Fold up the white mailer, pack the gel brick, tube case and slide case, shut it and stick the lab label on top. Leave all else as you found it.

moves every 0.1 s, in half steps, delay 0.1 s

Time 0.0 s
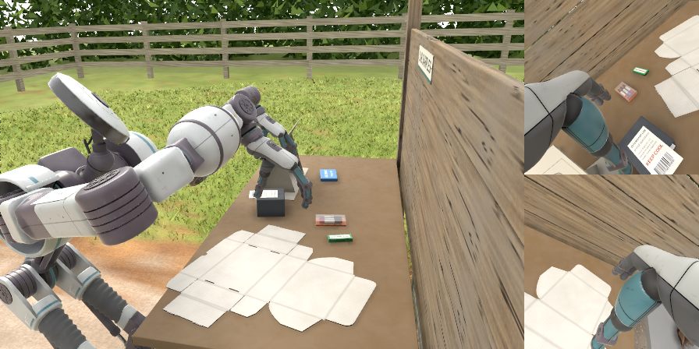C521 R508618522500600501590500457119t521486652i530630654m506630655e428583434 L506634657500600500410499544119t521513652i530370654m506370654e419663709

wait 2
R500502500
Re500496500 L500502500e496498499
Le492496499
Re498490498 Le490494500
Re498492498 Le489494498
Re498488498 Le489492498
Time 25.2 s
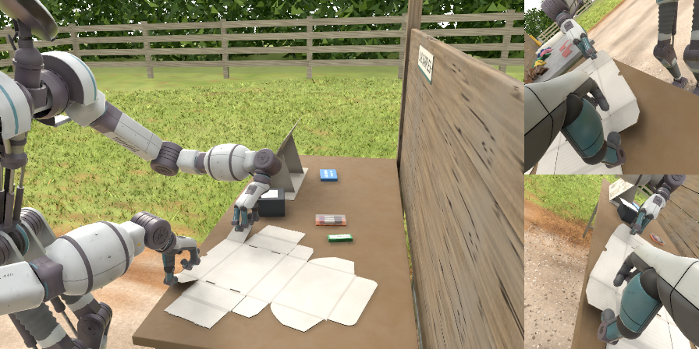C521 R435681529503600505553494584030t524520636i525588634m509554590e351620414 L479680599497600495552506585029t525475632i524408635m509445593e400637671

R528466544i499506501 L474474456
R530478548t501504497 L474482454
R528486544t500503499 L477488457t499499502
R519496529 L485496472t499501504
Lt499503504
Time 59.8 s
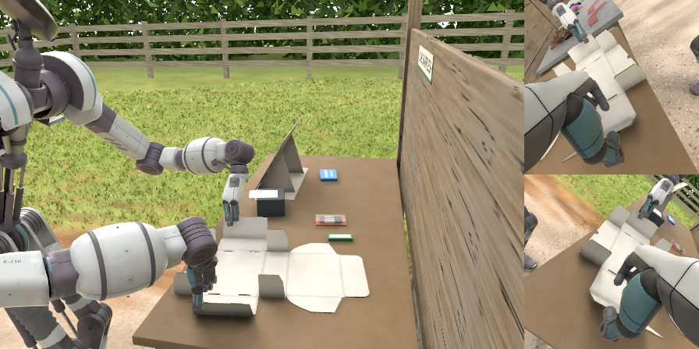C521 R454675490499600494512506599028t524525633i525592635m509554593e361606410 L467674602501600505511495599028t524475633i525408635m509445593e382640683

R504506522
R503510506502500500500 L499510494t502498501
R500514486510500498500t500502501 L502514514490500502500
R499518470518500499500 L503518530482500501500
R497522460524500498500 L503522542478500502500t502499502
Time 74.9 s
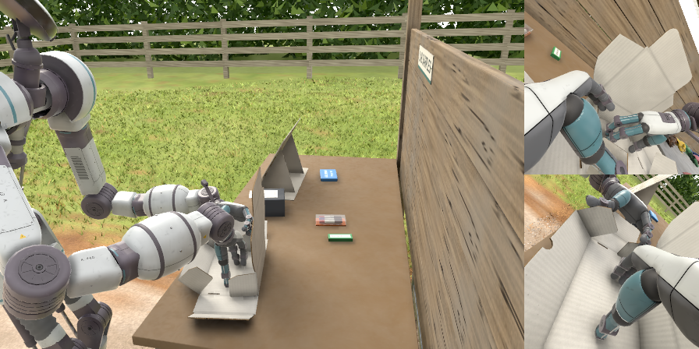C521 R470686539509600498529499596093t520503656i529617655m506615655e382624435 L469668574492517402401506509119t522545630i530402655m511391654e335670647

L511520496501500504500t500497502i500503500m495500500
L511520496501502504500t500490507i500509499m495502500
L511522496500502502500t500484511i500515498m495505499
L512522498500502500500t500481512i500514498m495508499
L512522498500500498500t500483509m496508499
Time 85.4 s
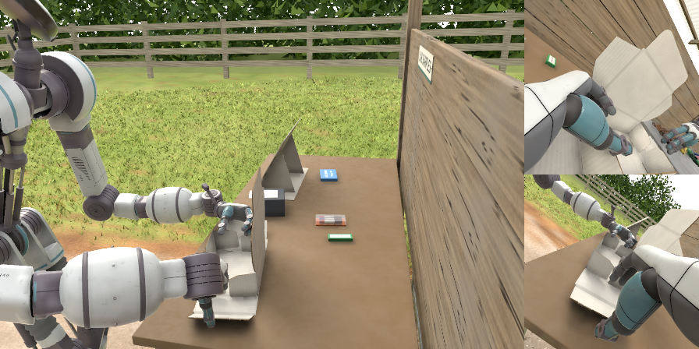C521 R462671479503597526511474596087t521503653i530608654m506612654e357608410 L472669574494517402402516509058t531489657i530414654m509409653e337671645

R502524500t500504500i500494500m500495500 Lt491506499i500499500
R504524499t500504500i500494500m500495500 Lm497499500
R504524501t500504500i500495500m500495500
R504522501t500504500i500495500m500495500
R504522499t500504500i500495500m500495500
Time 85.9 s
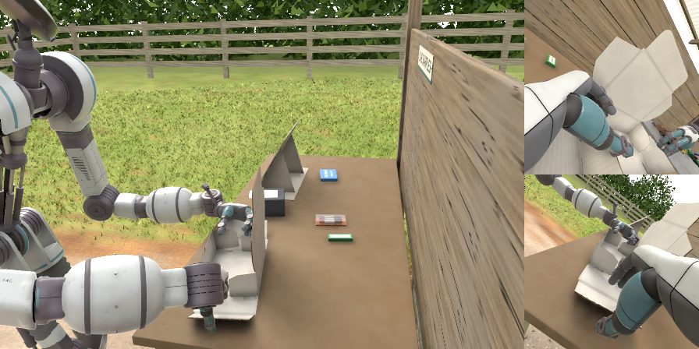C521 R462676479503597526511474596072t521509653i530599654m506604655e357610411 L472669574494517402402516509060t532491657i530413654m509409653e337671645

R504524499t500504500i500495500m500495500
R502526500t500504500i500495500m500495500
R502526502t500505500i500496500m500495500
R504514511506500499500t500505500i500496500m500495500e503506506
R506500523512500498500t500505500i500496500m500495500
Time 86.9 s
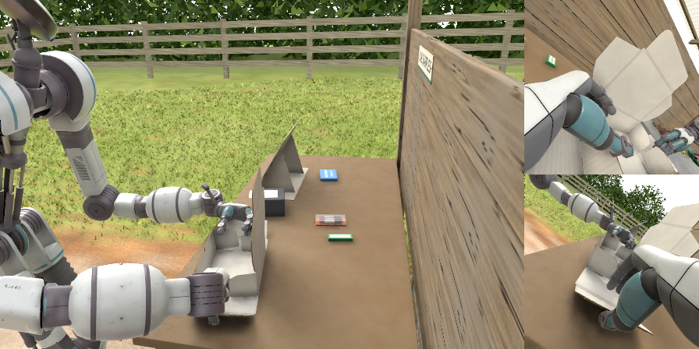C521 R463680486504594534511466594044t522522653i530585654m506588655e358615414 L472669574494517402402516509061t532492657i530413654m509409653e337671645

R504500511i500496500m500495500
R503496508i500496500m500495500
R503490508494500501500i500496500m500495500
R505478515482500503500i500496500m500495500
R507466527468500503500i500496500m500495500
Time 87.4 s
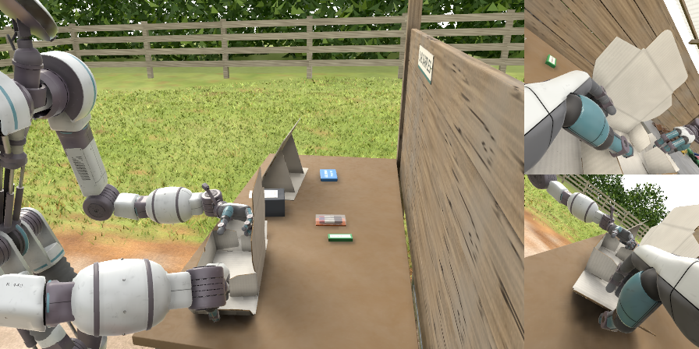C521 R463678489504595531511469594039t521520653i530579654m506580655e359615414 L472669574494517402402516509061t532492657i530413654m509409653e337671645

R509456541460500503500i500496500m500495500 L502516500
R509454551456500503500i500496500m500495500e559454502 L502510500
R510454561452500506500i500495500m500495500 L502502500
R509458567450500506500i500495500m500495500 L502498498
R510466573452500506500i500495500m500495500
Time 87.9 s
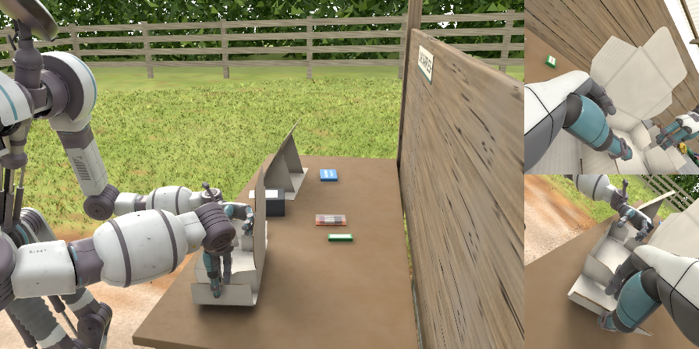C521 R465667499500600495511505599033t522519654i530572655m506572655e370605414 L472668574493517402402515509064t527495656i530413654m507408653e337671646

R509474576454500506500i500495500m500495500
R509484580456500505500i500495500m500494500 L500506500
R507494580456498505500t500508499i500499499m500500499
R506506574460498505500t500513499i500498499m500500499
R507510564466500504500t500518498i500496498m500499499e576494576
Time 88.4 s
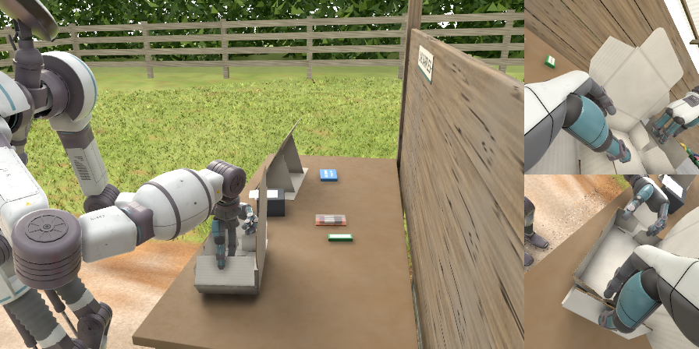C521 R467662516495590458510543590024t522522653i530566654m506567654e394602429 L472667574493517402401515509066t525496656i530413654m507407654e337671646

R505510540480500501500t501518497i500493497m500497498
hold
Rt500511498i499493499m500494499
hold
Rt500507499i500494499m500495500
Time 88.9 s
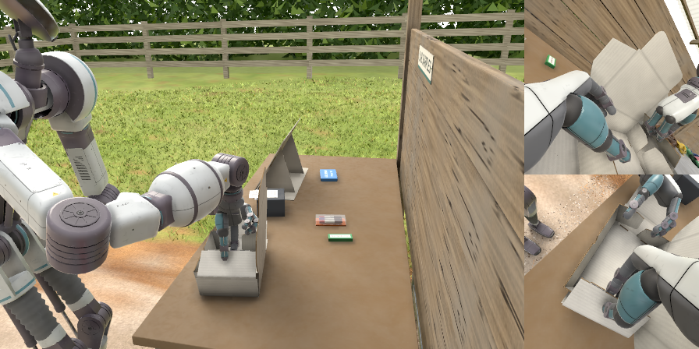C521 R468662522495585447510553584002t522539651i529560653m506562652e405601439 L472667574493517402401514509067t525496656i530413654m507407654e337671646

Rt501510498i500491497m501495499
hold
R498502500502500502500t500505499i499497499m500499500 L500510500
R496498501506498501500t500501500i500501500m499501500 L500516500
R494486491516498499500t500500499i500502500m499502500 L500520500
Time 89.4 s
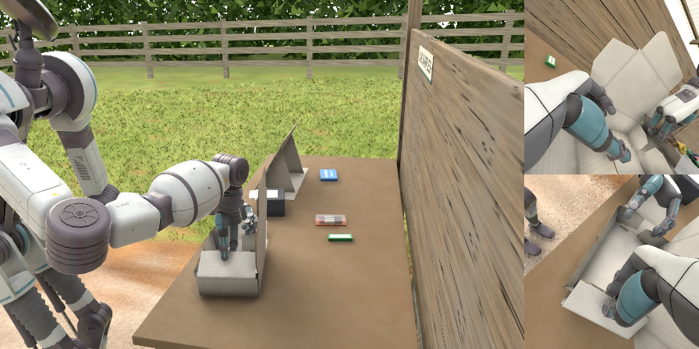C521 R467662522494585447510553584000t522538652i530558653m506559653e405601439 L472667574493517402401514509067t525496656i530413654m507407654e337671646

R496470474530498497500i500502500m500502500 L500524498
R495458448544500497500t501500500m500502500 L500524498
R495456424554500497500t501499500i500502500m500503500
R496464393558502496500t500494500i500506500m500507500
R498474367560502496500t500489501i500515501m500514501
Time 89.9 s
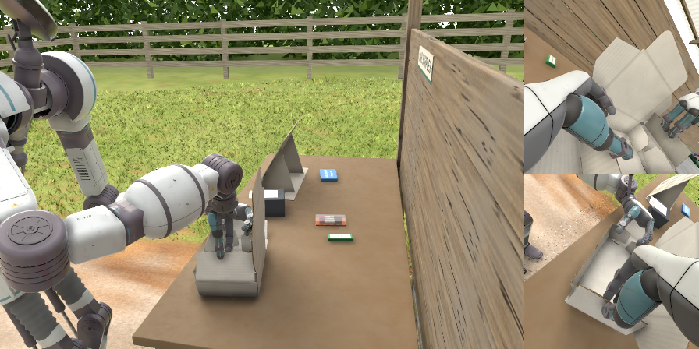C521 R465654512498597478510523597006t522536652i529561653m506563653e390601425 L471668574494517402402515509063t530494657i530413654m508408653e337671645

R497490352562500496500t500490501i500519501m500516501e364496418
R495508353564500495500t500495501m500513501e378504440
R493538365564500495500t500500501e401524466
R494574381560502496500t500503500
R498602419550502496500i500501501
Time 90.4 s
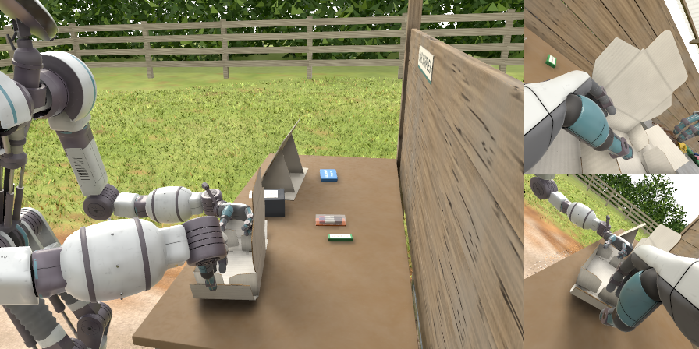C521 R463653483503597525509475596035t522526653i529580654m506581654e360602407 L471669574494517402402515509063t530494657i530413654m508408653e337671645

R503612469540500497500t499503500
R506590525528500497500t499503500
R509550565520500499500t500503500e512550536
R510508583514500500500t500503500e512530524
R510484583514500500500t500503500e511522518
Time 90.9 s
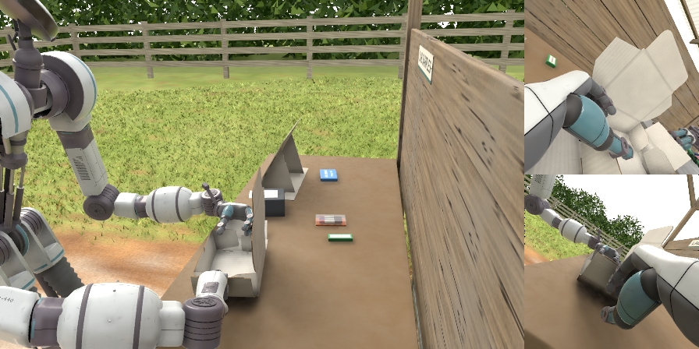C521 R464673482506582556508443582031t521531653i529582655m506582654e356618415 L472669574494517402402515509063t530494657i530413654m508409653e337671645

R509474578516500499500t500503500e507522519
R509474576518500497500e508526523
R509482578516500497500e509530527
R510494582514500500500e511532531
R511506579e517528530
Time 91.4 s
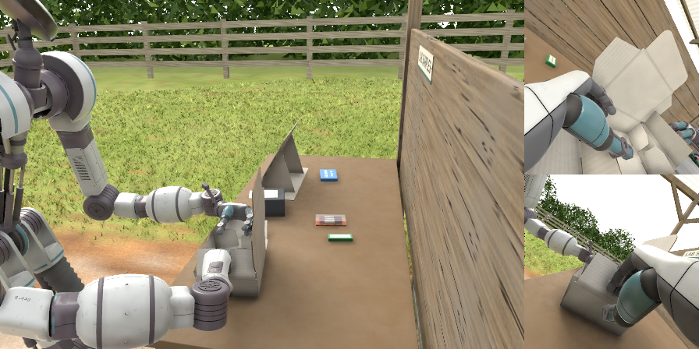C521 R465667502507574567507433574027t522534653i529581655m506582654e358624420 L471669574494517402402515509063t530494657i530413654m508408653e337671645

R512520571498500500500i501502500
R515524552477502498500
R517522538450502492500
R522520525434504483500m500501501
R529520517429508474500e539428469
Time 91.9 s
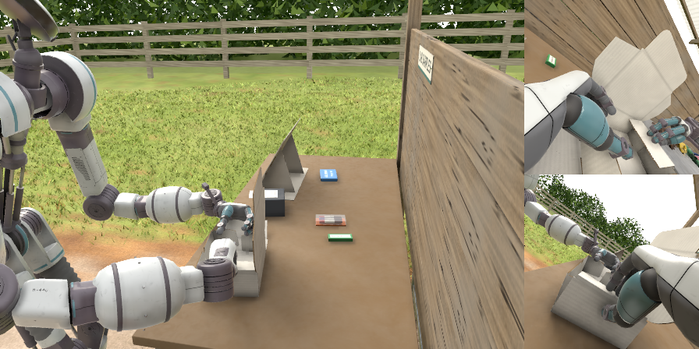C521 R469671515510585551506448585030t522533653i530583655m506582654e364625423 L471668574493517402402515509063t530494657i530413654m508408653e337671645

R533522515438510468500i499499500e534436474
R534518508449512462500i499498500e527444477
R530520507457512461500t499503500i499497500
R525520502464512455500t498505499i500495499
R522522500472512454500t499506499m500499500
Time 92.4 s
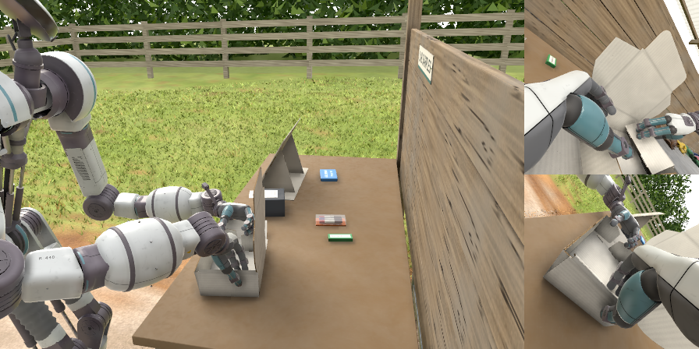C521 R477675516539592506507491599035t522530654i529587655m506582655e371610417 L471669574494517402402515509063t530494657i530413654m508407653e337671645

R516524497478510457500t501510498i500492498m500498499
R513520496487506474500t501509498
R511516494492502489500
hold
hold
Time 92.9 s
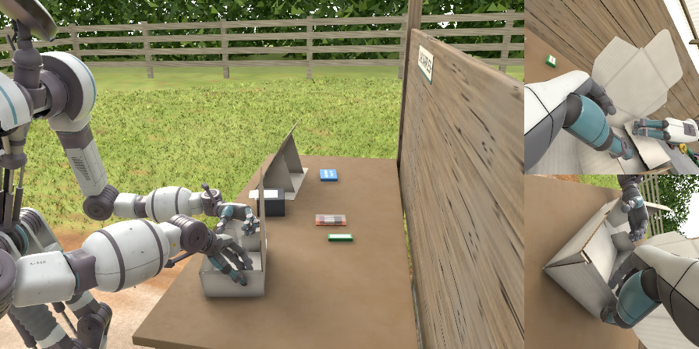C521 R479676517560580494511500599035t522529654i529588655m506581654e367613417 L471669574494517402402515509065t530494657i530413654m508406654e337671645

Rt501511498
Rt501512498i501489498m500499500 L504504499500500500500
Rt501513498
hold
Rt501514497i500488498m500499500
Rt501515497i500487498 L502508500
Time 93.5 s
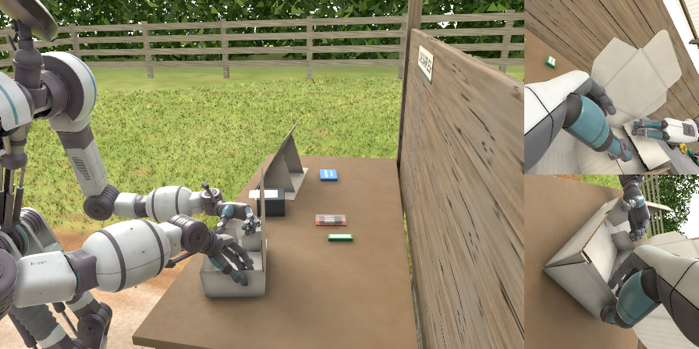C521 R480676516560579494511500599034t522530654i530588655m506580654e367613417 L472668574494517402402515509066t527496656i530413654m507407654e337671645

L502502500
Rt501517496i500485497m500499499
hold
Rt502519496i500484497m500498500
hold
L502502500
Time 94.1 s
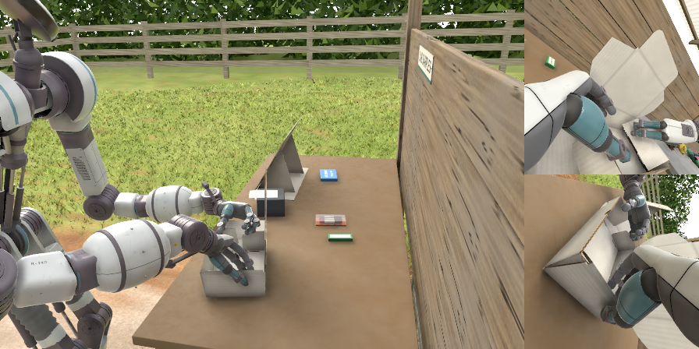C521 R480676516560579494511500599033t521530654i530588656m506579653e367613417 L471667574494517402402515509066t525496656i530413654m507407654e337671646

hold
hold
Lt498500500
Ri500484496
R513516492496496489500t503525493i500480494m501497498 Li500496500m499498500
R524518486497488470500t503526493 Lt498500499i500486501m499490501
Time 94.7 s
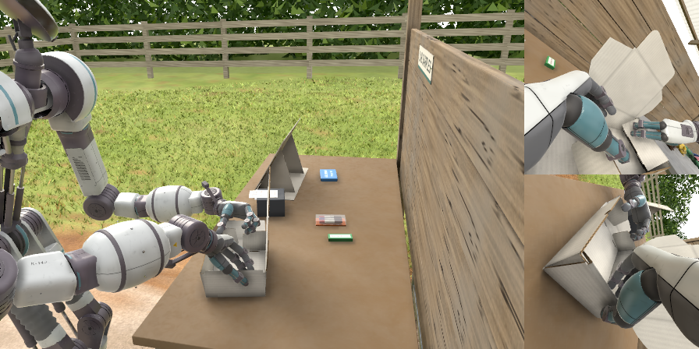C521 R480676516561579494510500599033t521530654i530588655m506578654e367613417 L471667574494517402402516509067t523497656i530413654m507407654e337671646

R521520482497488458500t504527492i500479494m500497498 Lt498501497i500478501m499483501
R509520484497494456500t504527492 Lt498501497i500480500m500484500
R502520487496500464500t504526492i500477494m500498500 Lt498501497i500489500m499488500
R500518490495502472500 Lt498502498m499492500
R502516489495504483500t504526492i500476494m500498500
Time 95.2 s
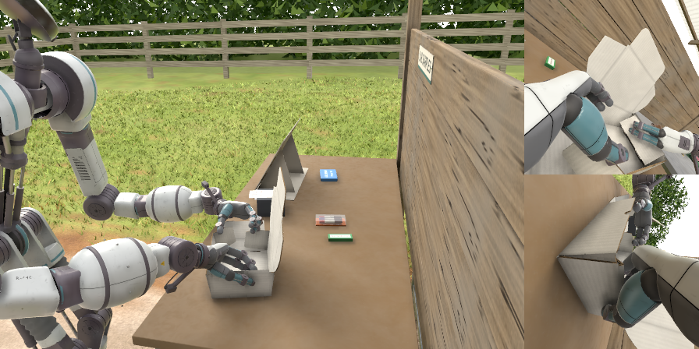C521 R483676515583556499503498600028t521534653i530588655m506575652e358618416 L471667574494517402402516509087t523495653i530388655m506387654e337671646

Rt504527491i499475493
L502512498
R506514489t504529491i500474493m500498499 L501520496500500502500t497502500m499500500
Lm499501500
Rt504530490i501473492m500497498 L501512496t495502500m498502500
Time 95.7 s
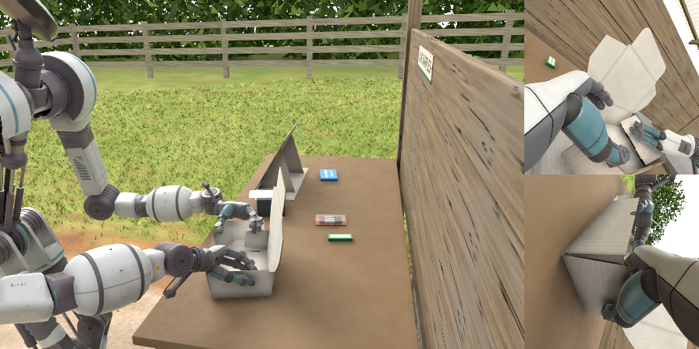C521 R483676515586551498503498600026t522535653i529588655m506574652e354622417 L472668574493517402402515509090t525496653i530388655m508384654e337671646

R504520489 L501506496t493503500m497503500
R504528489t504531489i500471492m501496499 L501502496
R505534491 Lt493502499m497503500
R505540491494502503500t503532488i500473492m501497499 Lm498501500
R505544493 Lt499495500i500503500m500502500
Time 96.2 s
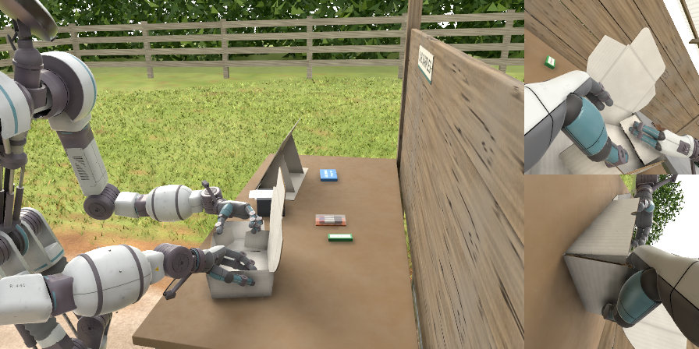C521 R483676515587550499503497600026t521535653i529587655m506574652e354623417 L471667574493517402402515509090t521497653i530388655m505385654e337671646

R505550493 Lt500488501i500507500m500505500
R505552495 Lt501489501
R507556495 Lt500496500i500502500m500505500
R507558495 Lt499503500i500498500m500502500
R507562493 L510504498498500502500t499505500i500496500
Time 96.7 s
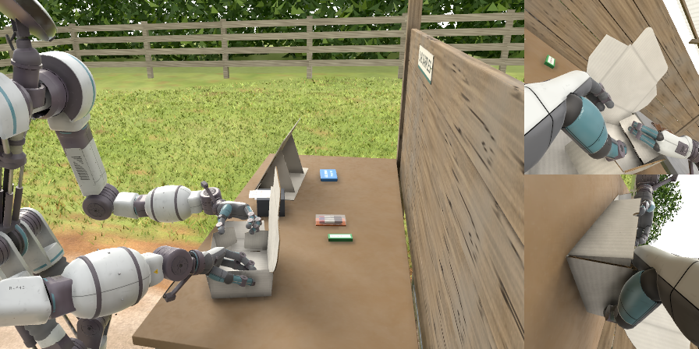C521 R483677515587548499503496600027t517534652i527586654m506575652e353624418 L471667574493517402402515509076t523487654i530394655m506388654e337671646

R507564493 L510504498t499505500
R507566493 Lt499504499i500498500
R507566493 Lt499504499i500498500m499500500
R509568492
R509568492
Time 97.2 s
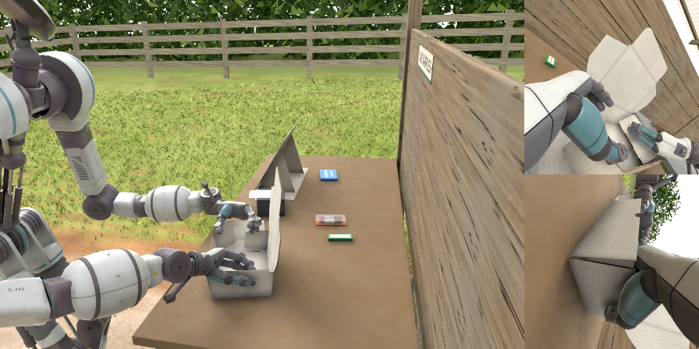C521 R483678515588548499503495600027t515533652i526586654m506576652e353625419 L470667574493517402402515509084t522493653i530389655m506387654e337671646

Lt499502500
Lm500501500
hold
hold
R509558490t509532490i503477494m500495499
R509550490t509529492i503479495m500496499
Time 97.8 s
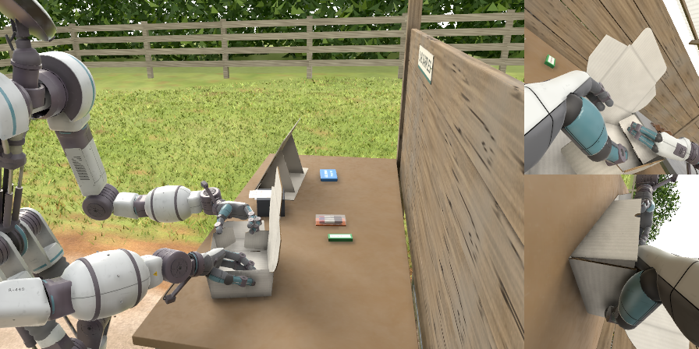C521 R483678515588547499503495600027t515533652i526586654m506576652e353625419 L470667574493517402401515509086t522494653i530389655m506387654e337671646

R509548490t509527492i503480495m500497499
Rt508525494i504481496m501498500 Lt499501500
R509544490t508523494i504482496
R509538490
R509536492i503483496
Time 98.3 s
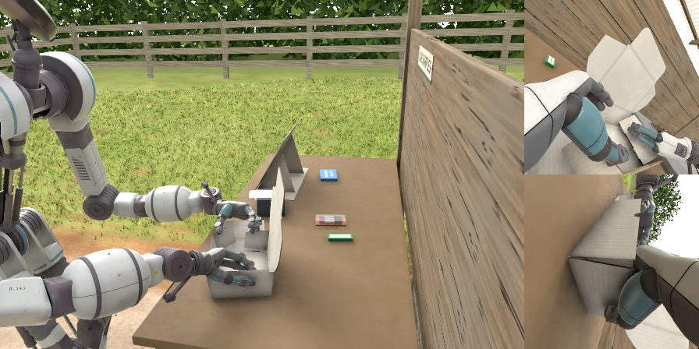C521 R483678515587549499503496600028t515533652i526586654m506576652e353624418 L471667574493517402401515509087t522495653i530389655m507387654e337671646

R507532493t507522495
R507530493
R507528493
hold
hold
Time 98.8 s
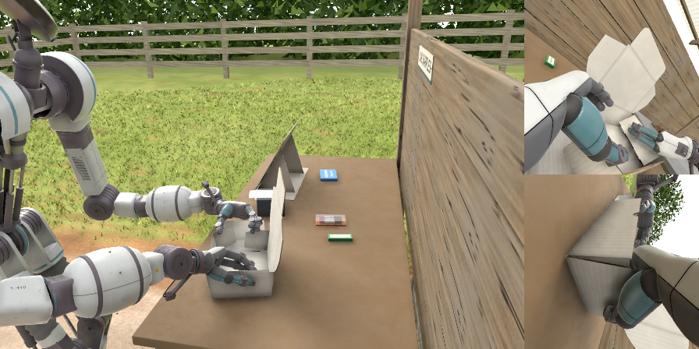C521 R483677515587550498503497600028t518533653i527586654m506576653e354624418 L471667574493517402401515509087t522495653i530389655m507388654e337671646

Rt505520495i502484497m500500499
Rt505521495
R519528493495496505500t506532490i502476494m500496498
R537526492495490505500t507537487i502473492m500494498
R541526489e561450492
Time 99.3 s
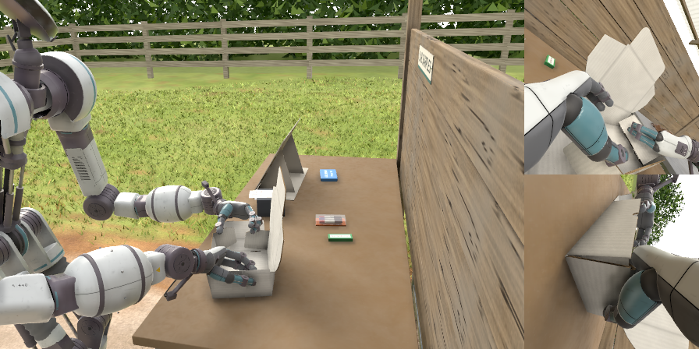C521 R484677515587550500501498600027t518534653i527586655m506576652e355622417 L471667574493517402401515509087t522495653i530389655m506388654e337671646

R525526490495496505500e533478501 L504508501
Re509502505
R505526491
hold
hold
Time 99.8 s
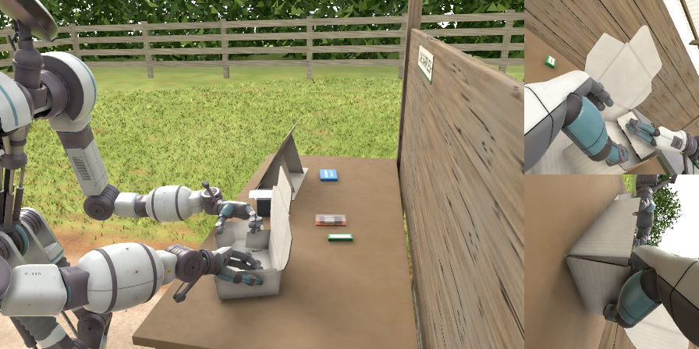C521 R488677515586550504497497600026t518535653i528586655m506576652e363614415 L471667574493517402401515509087t523495653i530389655m507387654e337671646

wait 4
R505530491
R505536491
R505542491
R505546491
R505552491
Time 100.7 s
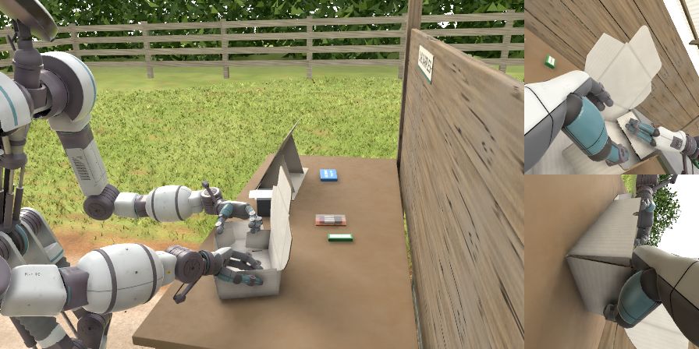C521 R488677515587549504497497600026t518535652i528586654m506575652e363614416 L471667574493517402401515509087t523495653i530389655m507387654e337671646

R505556491493502505500
R505556491
hold
hold
R507556491
hold
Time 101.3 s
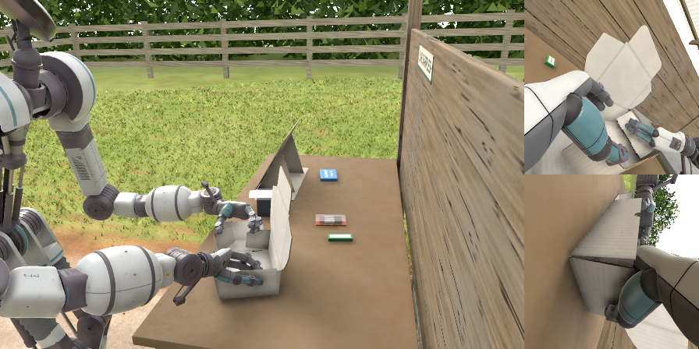C521 R488678515588548504497496600026t516535652i527586654m506576652e363615416 L471667574493517402401515509087t523495653i530389655m507387654e337671646

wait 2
R507552491t509532489i503475493m501495498
R507550491t508526492i503479495m501497499
Rt508519495i503483496m500499500
Rt507515496i503486497m500500501
R507544491t507513498i503487498m500501501
R506538489t507514497
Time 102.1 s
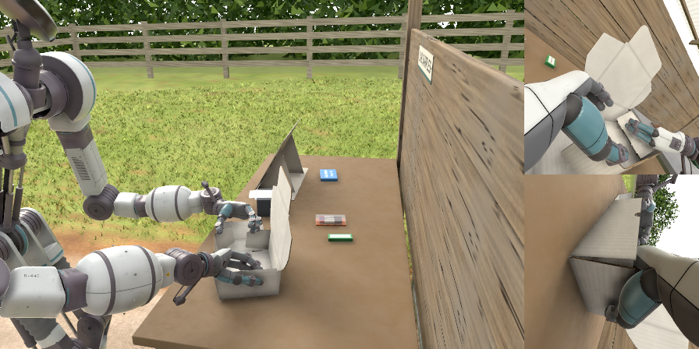C521 R488678515587549504497496600027t515534652i527586654m506577653e363615416 L471667574493517402401515509087t523495653i530389655m507387654e337671646

R506534489t507518496i503484497m500499499
R506530489
R507528491
R507526491t506519496
hold
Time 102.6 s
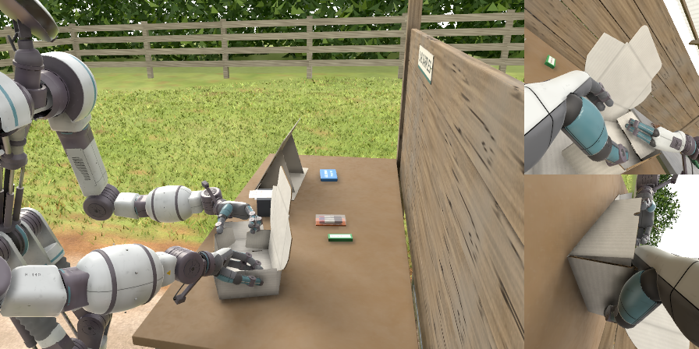C521 R488678515587550504497497600027t517534652i527587655m506577652e363615416 L471667574493517402401515509087t523495653i530389655m507387654e337671646

hold
hold
R513528494494498503500t505521494i501481496m500498500
R523526492494494503500t507532489i501474493m501495498
R532524495495492505500t507535487i501472492m501494498
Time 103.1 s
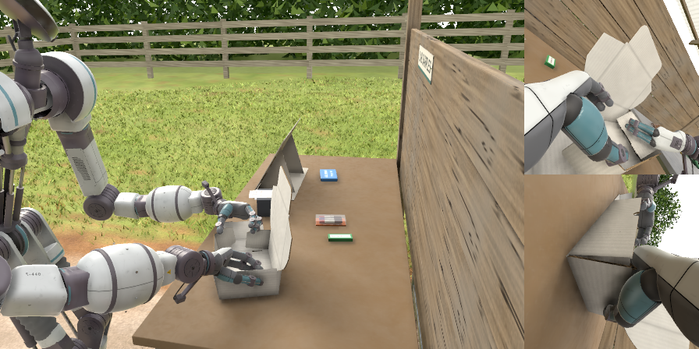C521 R488677515587550504497497600027t518535653i528587655m506576652e364613415 L471667574493517402401515509087t523495653i530389655m507388654e337671646

R533524492495492505500t507535487
R524524488
hold
hold
hold
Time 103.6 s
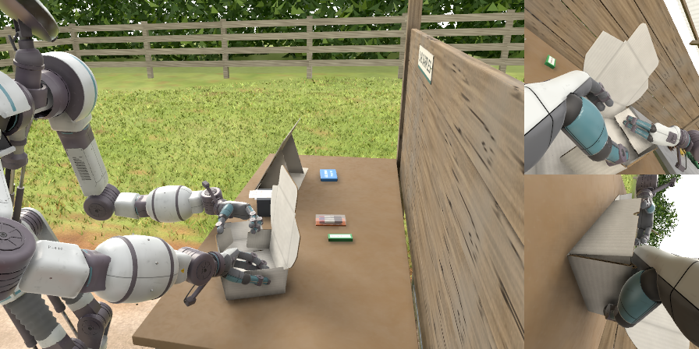C521 R493677515586550510490497600025t518536652i528587655m506577653e377598414 L472667574493516402401514509087t523495653i530389655m507387654e337671646

hold
hold
hold
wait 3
R508528488
R509534490
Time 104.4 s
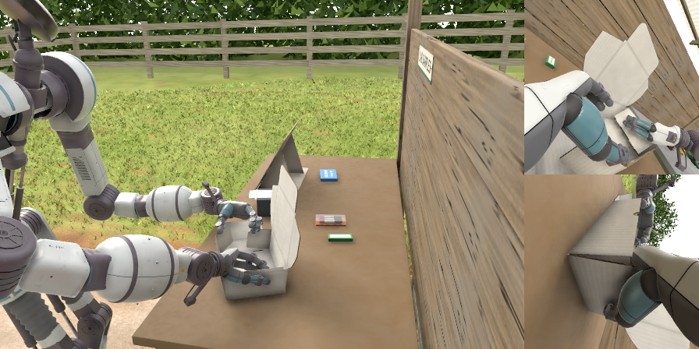C521 R493677515586550510490497599025t518536652i528587655m506577653e378598414 L471667574493517402401514509087t523495653i530389655m507387654e337671646

R509540490
R508544488
R508550488
R508554488
hold
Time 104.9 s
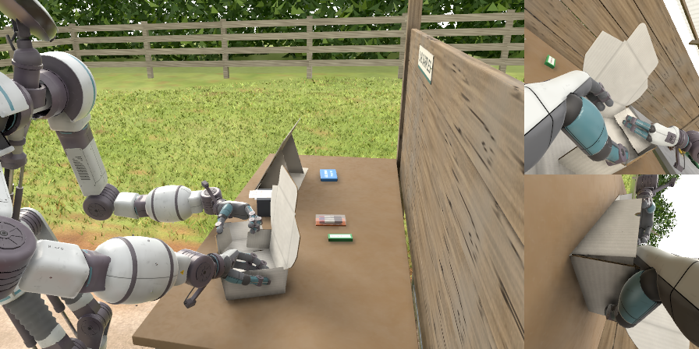C521 R493678515587549510490497599025t516536652i527587655m506577653e378598415 L471667574493517402401515509086t523495653i530389655m507387654e337671646

R509550490
R509550490
R509554490
hold
hold
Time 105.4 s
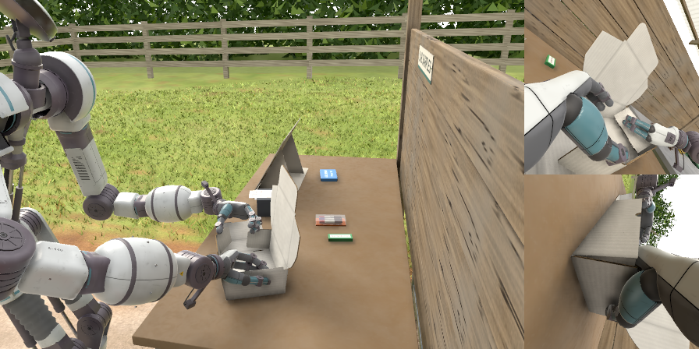C521 R493678515587548510491496599025t514536652i526586655m506578653e377599415 L471667574493517402401514509086t523494653i530389655m507387654e337671646

hold
R509544492489500508500 L508500497
R509536494489498508500 L508494497
R510528496491496506500 L508490499
R508520499491496506500e534460508 L508488501
R508512501493494505500e536456508 L506492501t499502500i500499500
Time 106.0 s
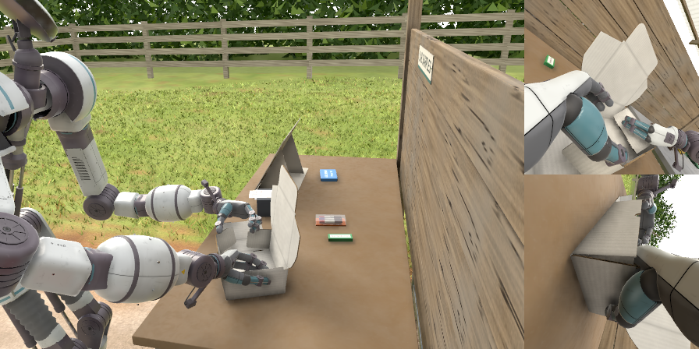C521 R493678515586549511489497599025t515536652i526586655m506578653e380595414 L471666573493517402401514509087t522495653i530389655m506388654e337671646

R506506501e532460507
R500508502494498503500e507494503
R492508501494502503500e481526497
R484510503496506501500e455562496
R480510501496508501500e436582495
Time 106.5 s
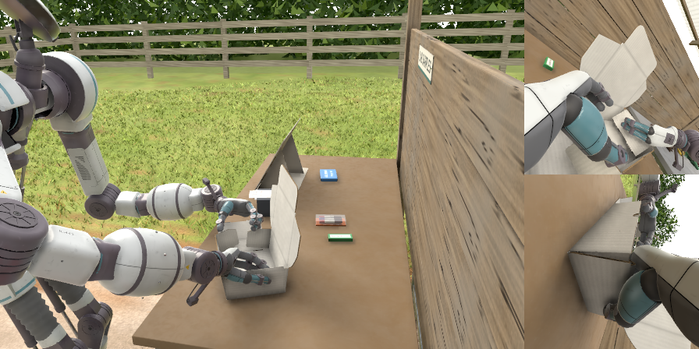C521 R493677516585551512486499599024t519536652i528586655m506576653e383590414 L472664574493517402401514509089t521497653i530388655m506388654e338671647

R475510498496508503500e427590498
R475510496496510501500e419598504
R471510495498512500500t504533487e416596508
R471510495498514500500e423584513
R465510496498516500500
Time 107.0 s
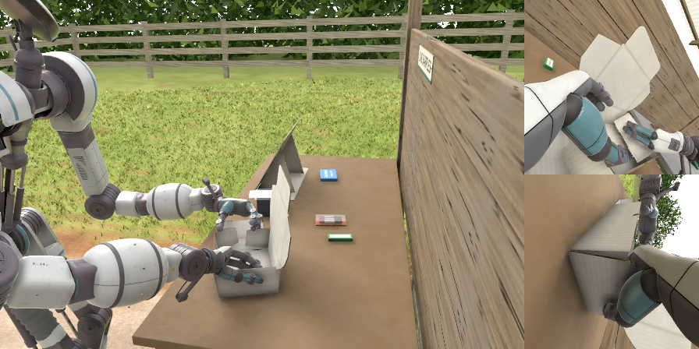C521 R487677517586551506493499600023t520537652i528586655m506575652e366610414 L472664574493517402401514509089t521497653i530388655m506388654e338671647

R459508497496518501500
R457508497496518501500
R459508497496518503500
R469508497498514500500t502531488i501472491
R479508497498510500500
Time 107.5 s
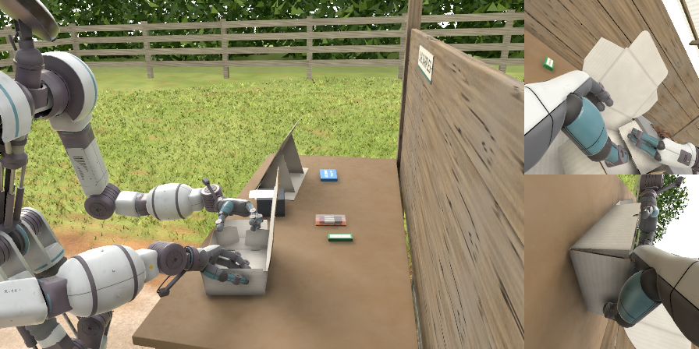C521 R478677516586551495506499600022t520538652i528586655m506575653e348628419 L472664574493517402401514509089t521497653i530388655m506388654e338670647

R487508496
hold
R497508496
hold
hold
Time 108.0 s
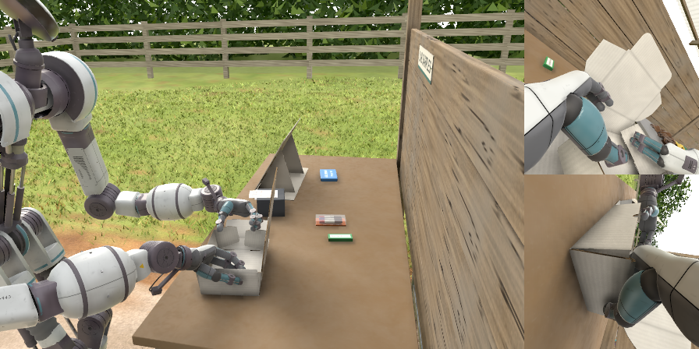C521 R475677516586551492510499599022t520538652i528586655m506575652e342633422 L472664574493517402401514509089t521497653i530388655m506388654e338670647

hold
hold
L498502500
L498500498
Rt501531488
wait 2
L505502517t500498500i500501500m500502500
L512502533500500498500t500495500i500505500m500506500
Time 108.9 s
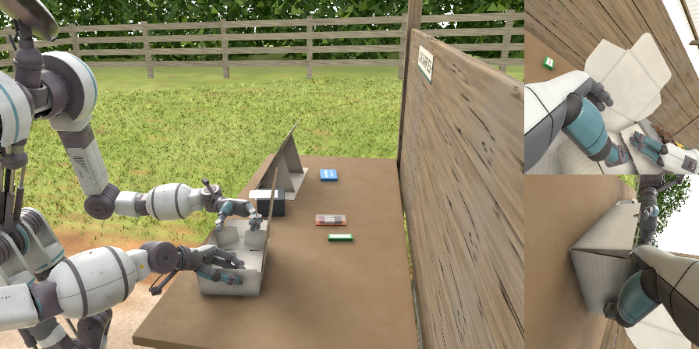C521 R475677516586551492511498599022t519538652i528586655m506575652e342633422 L471664573493517402401514509089t521497653i530388655m506388654e337670647

L510504535499500494500t500492500i500508500m500509500
L504508524498500490500t500490500i500510500m500505500
L500512512500500488500t500496500i500504500m500505500
L501512504499500484500t500497500i500504500m500505500
Rt500530489 L502512498499500484500t500497500
